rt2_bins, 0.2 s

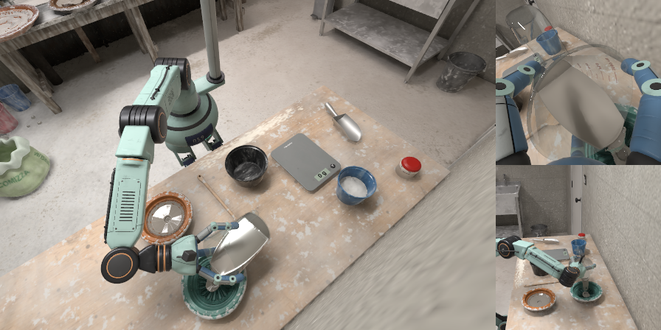R 640 -186 1006, 40 86 -32, 53 -51 -68, 120, tips 0 -64 147, 61 36 146, -61 32 146. Camera 810 -214 1637, -47 28 -84, 59 81 -6

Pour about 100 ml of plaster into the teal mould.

0 128 128 127 128 129 128 67 128 128 128 128 128 128 128 128 128
